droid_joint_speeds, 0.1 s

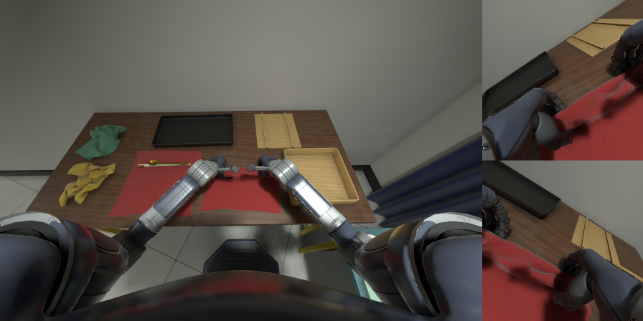R joints 62 24 -97 99 6 -62 45, 463 -92 16, -1 16 -99, 100 0 -1, 42, tips 16 23 124, 21 77 125, 4 82 124, -13 78 122, -28 80 109. L joints 60 23 -97 99 4 -63 47, 458 80 16, -1 -16 -99, -100 0 1, 45, tips 16 -21 124, 21 -79 125, 4 -83 125, -13 -78 122, -27 -79 110. Torso joints 646. Base. Head 0 57. Camera 102 0 674, 54 0 -84, 0 -100 0

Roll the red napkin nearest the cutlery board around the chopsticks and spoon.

[0.07, -0.02, -0.06, 0.03, -0.02, 0.00, 0.00, 0.68, 0.000, 0.014, -0.003, 0.000, -0.016, -0.001, 0.000, -0.018, 0.000, 0.000, -0.017, 0.000, 0.000, -0.017, 0.000, 0.12, -0.02, -0.11, 0.04, -0.03, 0.00, 0.00, 0.67, 0.000, -0.014, -0.001, 0.000, 0.016, 0.004, 0.000, 0.016, 0.000, 0.000, 0.013, 0.000, 0.001, 0.016, 0.000, 0.000, 0.000, 0.000, 0.00, 0.00, 0.00]
